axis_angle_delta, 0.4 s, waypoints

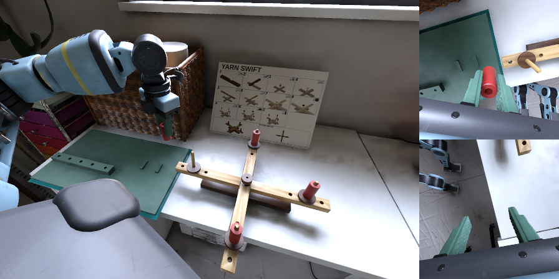R 533 -211 181, -13 33 -93, 93 37 0, 62. L 436 414 187, 0 0 -100, -8 -100 0, 22. Base. Head 39 41. Camera 202 53 509, 58 48 -66, 64 -77 0

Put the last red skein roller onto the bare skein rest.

right position: 0.0 0.0 0.0
left position: 3.3 -9.7 1.1; rotation: -0.93 -0.34 -0.15 0.4; gripper: 0.0
base: 0.0 0.0 0.0
